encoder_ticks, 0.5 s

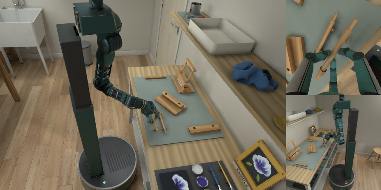R joints 63 -24 123 53 -60 118, 307 -174 75, 40 -9 -91, -89 19 -41, 24, tips 0 -15 153, 20 11 153, -20 11 152. Torso joints 743. Base. Camera -144 -913 1035, 33 68 -66, 92 -39 6
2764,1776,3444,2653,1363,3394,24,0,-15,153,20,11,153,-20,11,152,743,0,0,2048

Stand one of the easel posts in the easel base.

2732,1778,3443,2709,1353,3272,9,0,4,144,13,8,151,-14,8,149,743,0,0,2048
